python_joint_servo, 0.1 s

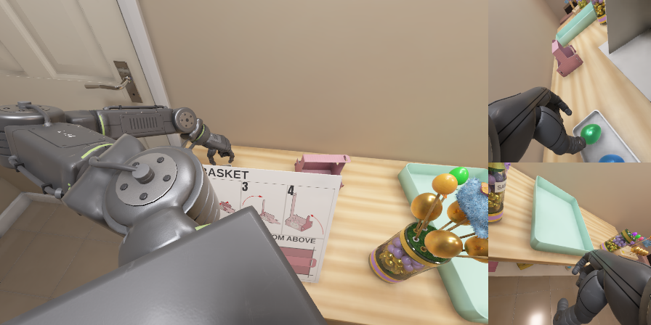R joints 92 67 -109 114 62 -49 42, 497 -260 151, -10 -3 -99, 96 27 -10, 28, tips 13 11 91, 13 68 92, 5 36 62, -9 33 56, -18 33 50. L joints 98 128 -124 110 106 -37 -51, 241 513 83, 0 0 -100, -95 30 0, 26, tips 13 -13 105, 13 -66 105, 5 -36 63, -8 -33 55, -18 -33 50. Torso joints 726. Base. Head 62 50. Camera 88 69 632, 30 57 -77, 88 -47 0
right.servo_j([1.599, 1.170, -1.900, 1.992, 1.082, -0.849, 0.742])
right.gripper.move(0.028)
right.move_thumb(0.013, 0.011, 0.091)
right.move_index(0.013, 0.068, 0.092)
right.move_middle(0.005, 0.036, 0.062)
right.move_ring(-0.009, 0.033, 0.056)
right.move_little(-0.018, 0.033, 0.050)
left.servo_j([1.705, 2.240, -2.167, 1.920, 1.855, -0.641, -0.898])
left.gripper.move(0.026)
left.move_thumb(0.013, -0.013, 0.105)
left.move_index(0.013, -0.066, 0.105)
left.move_middle(0.005, -0.036, 0.063)
left.move_ring(-0.008, -0.033, 0.055)
left.move_little(-0.018, -0.033, 0.050)
torso.move(0.726)
base.move(0.000, 0.000, 0.000)
head.move(1.082, 0.871)

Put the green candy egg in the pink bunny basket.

right.move_index(0.013, 0.067, 0.092)
right.move_ring(-0.008, 0.034, 0.056)
left.servo_j([1.743, 2.217, -2.261, 1.877, 1.851, -0.586, -0.937])
left.gripper.move(0.025)
left.move_middle(0.005, -0.037, 0.062)
left.move_little(-0.018, -0.033, 0.051)
head.move(1.081, 0.871)
